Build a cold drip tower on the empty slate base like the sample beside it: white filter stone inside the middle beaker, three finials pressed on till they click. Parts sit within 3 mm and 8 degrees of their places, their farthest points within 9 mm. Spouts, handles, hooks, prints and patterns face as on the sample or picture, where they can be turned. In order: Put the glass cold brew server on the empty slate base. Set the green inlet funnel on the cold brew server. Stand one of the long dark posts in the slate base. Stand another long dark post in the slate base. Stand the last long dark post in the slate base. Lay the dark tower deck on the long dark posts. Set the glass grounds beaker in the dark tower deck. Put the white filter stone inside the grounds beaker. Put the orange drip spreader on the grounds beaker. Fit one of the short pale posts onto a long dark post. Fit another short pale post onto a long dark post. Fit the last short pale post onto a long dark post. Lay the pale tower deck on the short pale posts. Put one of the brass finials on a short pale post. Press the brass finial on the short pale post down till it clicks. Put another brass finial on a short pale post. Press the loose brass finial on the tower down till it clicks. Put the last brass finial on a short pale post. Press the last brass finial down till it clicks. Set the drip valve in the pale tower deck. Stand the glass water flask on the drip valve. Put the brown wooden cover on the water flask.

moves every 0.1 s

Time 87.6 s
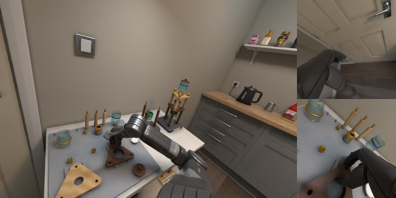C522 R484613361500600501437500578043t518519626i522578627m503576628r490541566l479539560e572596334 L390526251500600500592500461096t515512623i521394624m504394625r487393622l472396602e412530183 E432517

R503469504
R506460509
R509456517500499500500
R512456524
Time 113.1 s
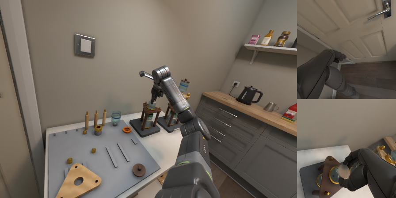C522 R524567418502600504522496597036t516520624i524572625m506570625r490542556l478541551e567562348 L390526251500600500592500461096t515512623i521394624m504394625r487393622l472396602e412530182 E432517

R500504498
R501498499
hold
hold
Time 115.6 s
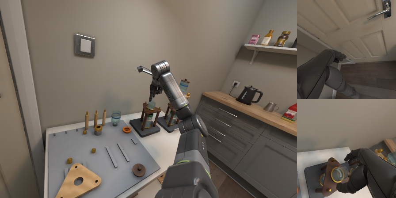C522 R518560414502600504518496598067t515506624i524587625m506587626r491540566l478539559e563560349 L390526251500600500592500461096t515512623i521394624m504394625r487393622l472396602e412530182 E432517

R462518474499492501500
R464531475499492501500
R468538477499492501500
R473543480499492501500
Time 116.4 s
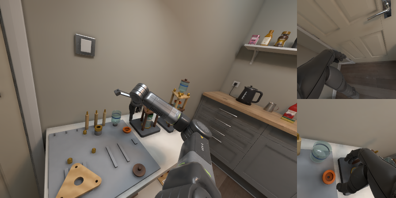C522 R495593399500600501495499600067t515506624i524587625m506587626r491540566l478539560e568565347 L390526251500600500592500461096t515512623i521394624m504394625r487393622l472396602e412530182 E432517

R495542495499494500500
R498532497499495500500
R499520498500497501500
R500509499
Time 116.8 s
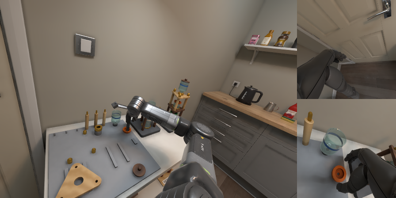C522 R493608398500600500488500599067t515506624i524587625m506587626r491540566l478539560e571566345 L390526251500600500592500461096t515512623i521394624m504394625r487393622l472396602e412530182 E432517

hold
hold
hold
R501506499500499500500
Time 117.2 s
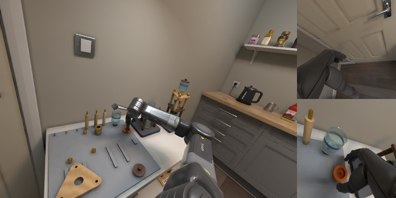C522 R493609398499600500488499599067t515506624i524587625m506587626r491540566l478539560e571566345 L390526251500600500592500461096t515512623i521394624m504394625r487393622l472396602e412530182 E432517

R501513499
R501515499
R501511499500500499500
R501506499
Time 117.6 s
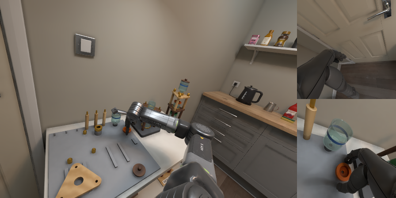C522 R493615398501600500487500599067t515506624i524587625m506587626r491540566l478539560e571566345 L390526251500600500592500461096t515512623i521394624m504394625r487393622l472396602e412530182 E432517

R500501499500500500500
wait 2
Rt500503500i500498500m500497500
Rt500505500i500495500m500495500
Rt500505500
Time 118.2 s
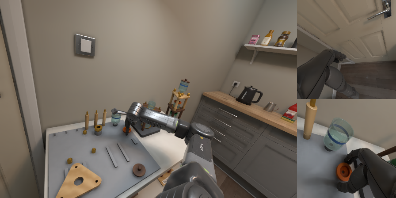C522 R493615398500600500487500599062t515508624i524585625m506585626r491540566l478539560e571566345 L390526251500600500592500461096t515512623i521394624m504394625r487393622l472396602e412530182 E432517

Rt500505500i500495500m500495500
Rt499505500i500495500m500495500
Ri500495500m500494500
Rt500504500i500495500m500494500
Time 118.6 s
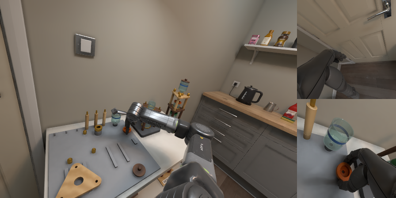C522 R493615398500600500487500599050t515513624i524579626m506579626r491540566l478539560e571566345 L390526251500600500592500461096t515512623i521394624m504394625r487393622l472396602e412530182 E432517

Rt500499500i500495500m500499500
Rt500501500i500499500m500499499
Rt500506500i500499500m500497499l501500499
Rt501512499i499497499m500495498r499500497l501500497
Rt501513498i499495499m500494498
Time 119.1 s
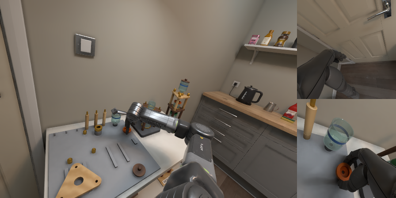C522 R493615398500600500487500599048t515514625i524577625m506577625r490540564l479539558e571566345 L390526251500600500592500461096t515512623i521394624m504394625r487393622l472396602e412530182 E432517

R501497499r500500497l501500497
R501490499i499493500m500493499r500500497l501500498
R500480499l501500498
R501468499t500512499i500494499r500500497l500500498
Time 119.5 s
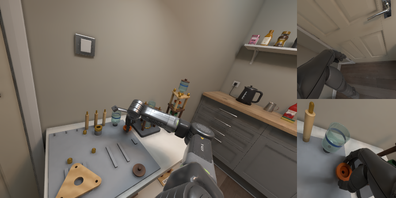C522 R493610398500600500487500599047t515514624i524576626m506576625r490540561l479539555e571566345 L390526251500600500592500461096t515512623i521394624m504394625r487393622l472396602e412530182 E432517

R502460500
R504452501r500501497l500500498
R506449503
R509447504
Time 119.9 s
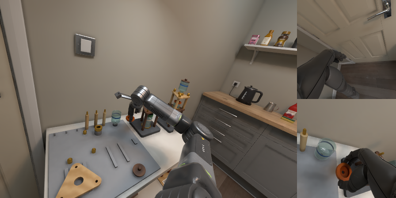C522 R495591399500600500487500599047t515514624i524576625m506576625r490541558l479539553e570566346 L390526251500600500592500461096t515512623i521394624m504394625r487393622l472396602e412530182 E432517

R512448506r500501498l500501499
R515450509
R519452511
R525456514r499501499l500501499
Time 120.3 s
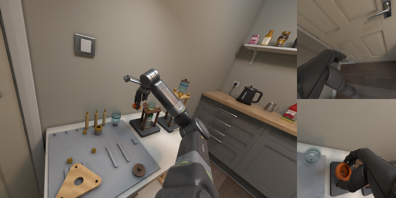C522 R502571403500600500487500599046t515515624i524576625m506575625r490541557l479540552e566563348 L390526251500600500592500461096t515512623i521394624m504394625r487393622l472396602e412530182 E432517

R529461517
R534468521
R537476523
R537489523
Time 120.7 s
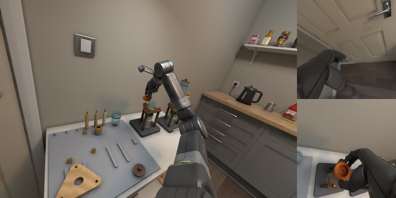C522 R516559413500600500487500599045t514515624i524577625m506574625r490542556l478541551e564561349 L390526251500600500592500461096t515512623i521394624m504394625r487393622l472396602e412530182 E432517

R532500519
R521507512
R510509505
R503506500
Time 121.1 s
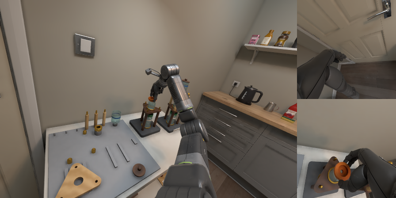C522 R524563417500600500487500599045t514515624i524577625m506574625r490542556l478541551e566564348 L390526251500600500592500461096t515512623i521394624m504394625r487393622l472396602e412530182 E432517

hold
hold
Rt502512498i498493499m500497499r500501500l500501500
R501498499
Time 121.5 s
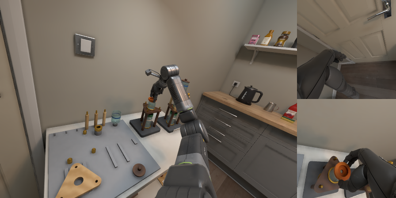C522 R524563417500600500487500599045t515515624i524577625m506574625r490543556l478542551e566564348 L390526251500600500592500461096t515512623i521394624m504394625r487393622l472396602e412530182 E432517

R502500500501500501500
R504501500501500503500e507502497
R505502500
R504502500
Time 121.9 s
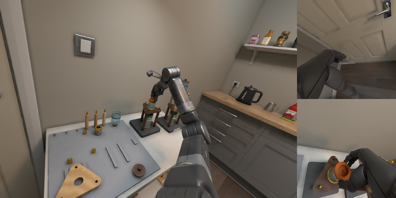C522 R525564418498600501487499599045t515515624i523577625m506574625r490543556l478542551e568565347 L390527251500600500592500461096t515512623i521394624m504394625r487393622l472396602e412530182 E432517

R501503499500500501500
R500504499
R500504499
R501504498
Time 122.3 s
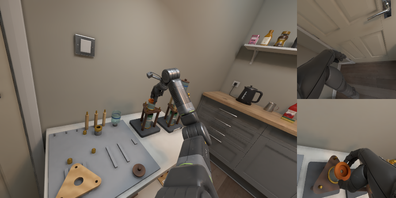C522 R525566418497600501487499599045t515515624i523577625m506574625r490543556l478542551e569566346 L389527251500600500592500461096t515512623i521394624m504394625r487393622l472396602e412531182 E432517

R501504498
R501504499
R500503499
R501498499
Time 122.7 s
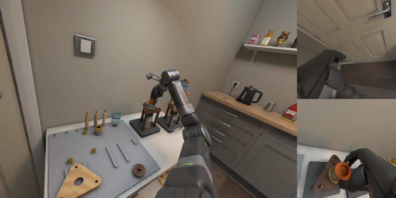C522 R525568418497600501487499599045t515515624i523577625m506574625r490543556l478542551e569567346 L389527251500600500592500461096t515512623i521394624m504394625r487393622l472396602e412531182 E432517

R501498499
hold
hold
hold
Rt500511499i500493499
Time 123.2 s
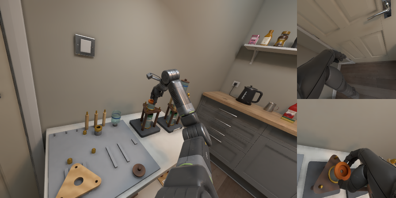C522 R525567418497600501487499599045t515515624i523577625m506574625r490543556l478542551e569567346 L389527251500600500592500461096t515512623i521394624m504394625r487393622l472396602e412531182 E432517

Rt500509500i500494500
Rt500503500i500498500m500499500
Rt501500500i499501500m500501500
Rt501499500i499501500
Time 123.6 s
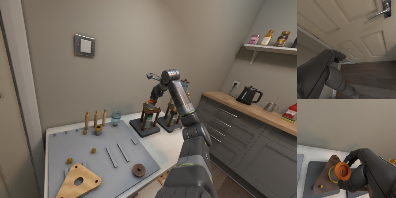C522 R525567418497600501487499599048t515514624i524578625m506575625r490543556l478542551e569567346 L389527251500600500592500461096t515512623i521394624m504394625r487393622l472396602e412530182 E432517

Rt500499500i499502500m500502500
Rt500498500i500502500m500503500
Rt500495500i500505500m500506500r500500501l500500501
Rt500493500i500506500m500509500r500498503l501498503
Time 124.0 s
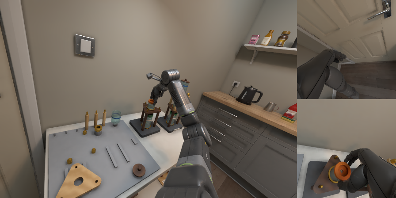C522 R525567418497600500487499599056t515511624i523582625m506580625r490543557l478542552e569567346 L389527251500600500592500461096t515512623i521394624m504394625r487393622l472396602e412530182 E432517

Rt500495500r500497504l501497504
Rt500498500m500505500r500500505l500499504
R500497499r500500503l500500503
R500491499r500500502l500500503
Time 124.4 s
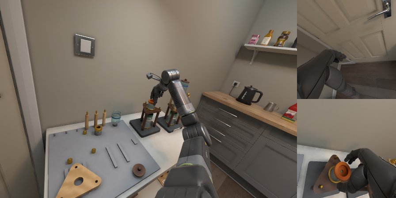C522 R525567418497600500487499599064t515507624i523586625m506586625r490541562l478540556e569567346 L389527251500600500592500461096t515512623i521394624m504394625r487393622l472396602e412530182 E432517

R499484498r500500502
R487484495500498500500r500500502l501500502
R471490491500496500500r500500502
R458499488500494499500r500500502l501500501
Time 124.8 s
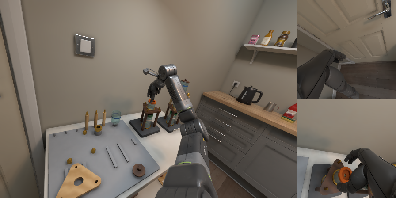C522 R517562416497600500483499599064t515507624i523586625m506586625r490541564l479540559e566563348 L389527251500600500592500461096t515512623i521394624m504394625r487393622l472396602e412530182 E432517

R452505487500493499500
R450509486500493500500r500499501l500499501
R450510485500493500500r500499501
R450512485500493500500
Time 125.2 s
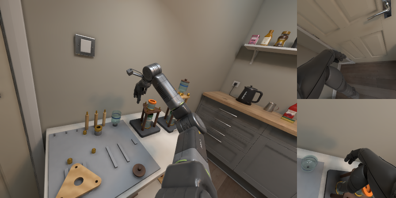C522 R496567411499600500473500596064t515507624i523586625m506586625r490540566l478539560e561559350 L390527251500600500592500461096t515512623i521394624m504394625r487393622l472396602e412530182 E432517

R451512486500493500500
R451513486500493500500
R451514486500493500500
R451515486500493500500
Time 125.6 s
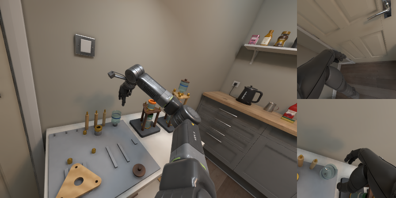C522 R475573405500600500464500593064t515507624i523586625m506586625r490540566l478539560e553553352 L390527251500600500592500461096t515512623i521394624m504394625r487393622l472396602e412530182 E432517

R453515487501493500500e475490506
R457516488501494500500e475493505
R464516490500495500500
R475513492500496501500
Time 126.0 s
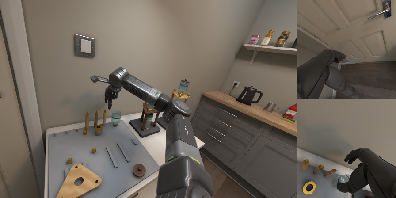C522 R457581401500600500456500590064t515507624i523586625m506586625r490540566l478539560e543549354 L390527251500600500592500461096t515512623i521394624m504394625r487393622l472396602e412530182 E432517

R486510495500497500500
R494505497
hold
hold
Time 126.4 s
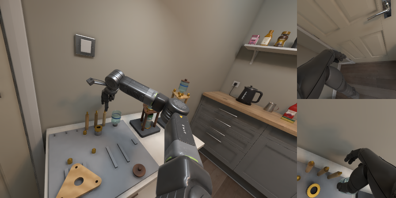C522 R455583400500600500454500589064t515507624i523586625m506586625r490540566l478539560e541548354 L390527251500600500592500461096t515512623i521394624m504394625r487393622l472396602e412530182 E432517

hold
hold
R501503499t500503500i501498500m500498500
R501508499t500508500i501492500m500492500
R501512499t500512500i500488500m500488500
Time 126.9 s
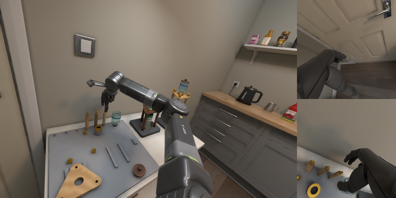C522 R455586401500600500454500589054t515512624i524581625m506581625r490540566l478539560e541549355 L390527251500600500592500461096t515512623i521394624m504394625r487393622l472396602e412530182 E432517

R501512499t500512500i500488500m500488500
R501512499501500501500t500510500i500495500m500490500
R501512499t500502500i500495500m500495500
R501512499t500502500m500497500
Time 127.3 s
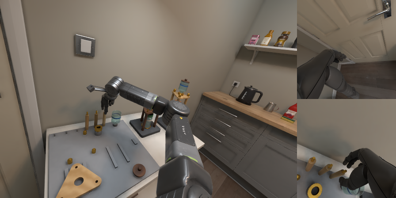C522 R455592401500600501454499589034t515522624i524571625m506570625r490540566l478539560e542550355 L390527251500600500592500461096t515512623i521394624m504394625r487393622l472396602e412530182 E432517

R501512499i500498500
R500510499t500508498i500496499m500496499r500500498l501501498
R500508499t500501500i500499500m501500500r500501500l501500500
R501504498t500500501m500501500r500500501
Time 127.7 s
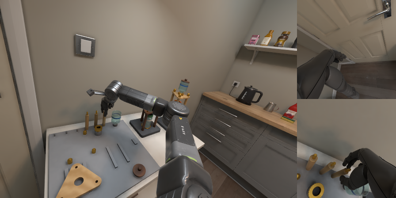C522 R455597401500600501454499589028t515525624i524568625m506568625r490540565l479539559e543551355 L390527251500600500592500461096t515512623i521394624m504394625r487393622l472396602e412530182 E432517

Rt500498501m500502501r500500501l500500501
R501498499i500501500
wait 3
Rt501508500i498497500m498496501
hold
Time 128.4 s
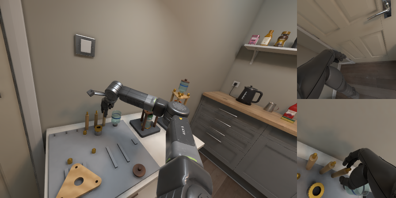C522 R455597401500600501454499589028t515526625i523569625m506569626r490540566l479539560e543551355 L390527251500600500592500461096t515512623i521394624m504394625r487393622l472396602e412530182 E432517

Rt501508500i499497500
Ri500497501m499496501
Ri500497500
Ri500497500m499496500
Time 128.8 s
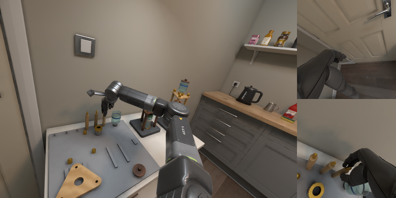C522 R455597401500600501454499589016t516533625i522565626m504564627r490540566l479539560e543551355 L390527251500600500592500461096t515512623i521394624m504394625r487393622l472396602e412530182 E432517

Ri499497500m500495499
Ri499497500m500495499
Ri500497500m501495499
Ri500497500m501495499
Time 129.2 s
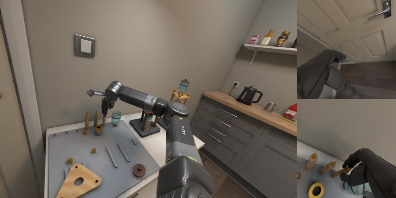C522 R455597401500600501454499589013t516533625i521562626m504559627r490540566l479539560e543551355 L390527251500600500592500461096t515512623i521394624m504394625r487393622l472396602e412530182 E432517

Rt499503499i500497500m501494498
Rt499504499i500497500m500494498
R500497499t499506498i500497500m500493497
R500490499t499507498i500497500m500493497
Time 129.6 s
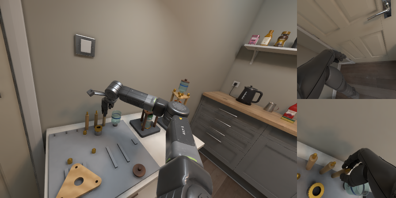C522 R455596401500600501454499589011t516532625i522560627m504556626r490540566l479539560e543551355 L390527251500600500592500461096t515512623i521394624m504394625r487393622l472396602e412530182 E432517

R501481498t499509497m500493496
R506471494
R512464489
R520458487500500501500
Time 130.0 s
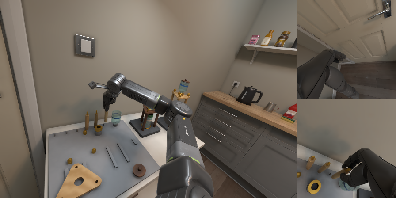C522 R458584398499600501454499589010t516533624i522560627m503555625r490540566l479539560e545550354 L390527251500600500592500461096t515512623i521394624m504394625r487393622l472396602e412530182 E432517

R528455487
R536456490
R540458493501500500500
R543463496
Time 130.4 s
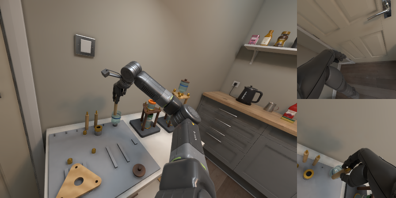C522 R473567395498600502454497589010t516533624i522560627m503555625r490540566l479539560e553552352 L390527251500600500592500461096t515512623i521394624m504394625r487393622l472396602e412530182 E432517

R546466498
R548469501500500500500
R550471503
R551475505501500500500
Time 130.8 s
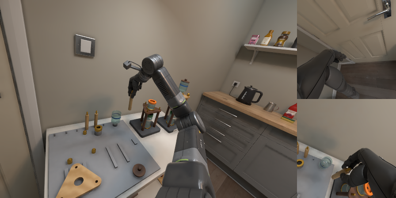C522 R493555396497600502454497589010t516533624i522560627m503555625r490540566l479539560e560557350 L390527251500600500592500461096t515512623i521394624m504394625r487393622l472396602e412530182 E432517

R552478507
R553481509
R553482511500500500500
R553485514
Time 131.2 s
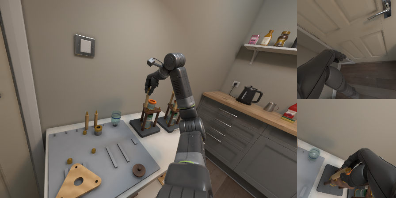C522 R515547400496600503454496589010t516533624i522560627m503555625r490540566l479539560e564562349 L389527251500600500592500461096t515512623i521394624m504394625r487393622l472396602e412531182 E432517

R553488517501500500500
R551492521
R547496525501500500500
R536503529
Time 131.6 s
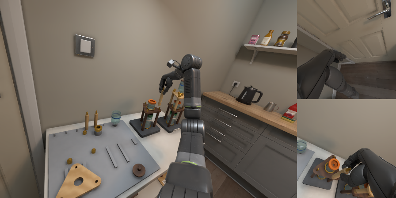C522 R535545410496600503454495589010t516533624i522560627m503555625r490540566l479539560e564562349 L389527251500600500592500461096t515512623i521394624m504394625r487393622l472396602e412531182 E432517

R523509531
R509511524501501500500
R499509513
R497505505
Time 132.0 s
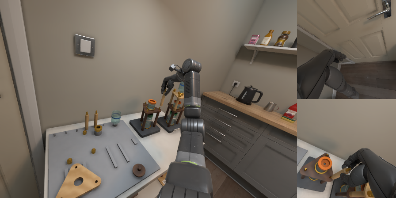C522 R539550419495600503454495589010t516533624i522560627m503555625r490540566l479539560e564562349 L389527251500600500592500461096t515512623i521394624m504394625r487393622l472396602e412531182 E432517

hold
R500499499501500500500
hold
hold
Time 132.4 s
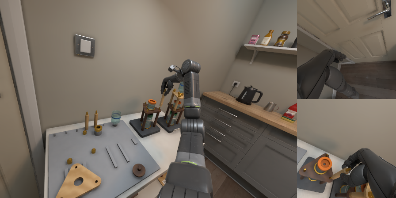C522 R538551419496600504454494589010t516533624i522560627m503555625r490540566l479539560e564562349 L389527251500600500592500461096t515512623i521394624m504394625r487393622l472396602e412531182 E432517

hold
R500499499499500501500
R500501499497500503500
R500502499
R501502499
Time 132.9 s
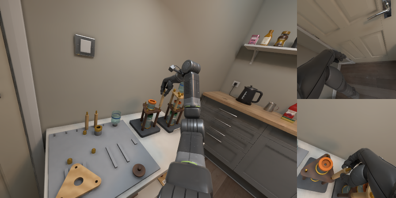C522 R538551419493600501455496589010t516533624i522560627m503555625r490540566l479539560e564562349 L389527251500600500592500461096t515512623i521394624m504394625r487393622l472396602e412531182 E432517

R501503499
R500504498
R500504498e505504498
R500504499e505502498
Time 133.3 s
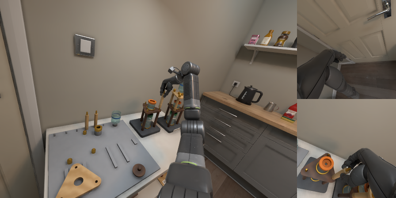C522 R538553419493600502455495589010t516533624i522560627m503555625r490540566l479539560e565564348 L389527251500600500592500461096t515512623i521394624m504394625r487393622l472396602e412531182 E432517

R501502499
R501498499
R501498499
hold
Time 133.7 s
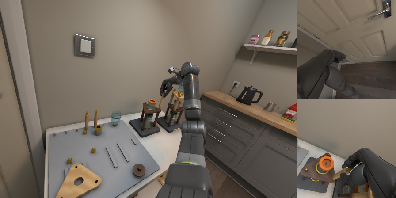C522 R538554420493600501455496589010t516533624i522560627m503555625r490540566l479539560e565563348 L389527251500600500592500461096t515512623i521394624m504394625r487393622l472396602e412530182 E432517

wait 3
Rt498501500m501499500
Rt499500500i500499500m501500500
Rt500500499i500501500m500500499
Rt500500499i500502500m499501500
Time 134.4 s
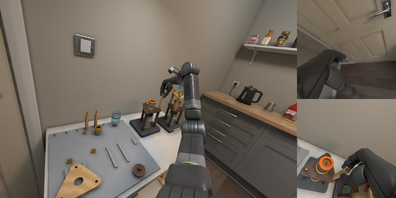C522 R538554419493600501455496589012t516531624i522560627m504556625r490540566l479539560e565563348 L389527251500600500592500461096t515512623i521394624m504394625r487393622l472396602e412530182 E432517

Rt500499500i499502500m499502500
Rt500498500i499503500m499502500
Rt500496500i500505499m500506500
Rt500497500m501506500
